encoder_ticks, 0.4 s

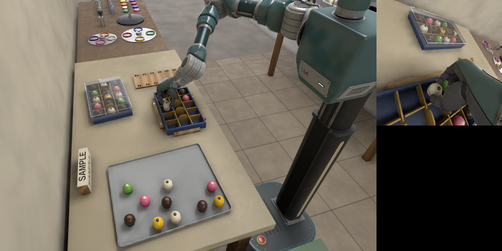R joints 87 64 -115 117 -144 78 -66, 492 -301 908, 3 -2 -100, 71 -71 3, 14, tips 16 27 124, 15 66 125, 7 44 65, -10 42 58, -22 41 52. Torso joints 751. Base. Camera 653 523 1559, -22 -70 -68, -96 29 0
3040,2778,738,3383,411,2939,1298,14,16,27,124,15,66,125,7,44,65,-10,42,58,-22,41,52,751,0,0,2048

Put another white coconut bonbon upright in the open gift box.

3014,2765,732,3360,393,2919,1314,0,15,34,123,16,59,124,7,45,65,-10,42,58,-21,40,52,751,0,0,2048
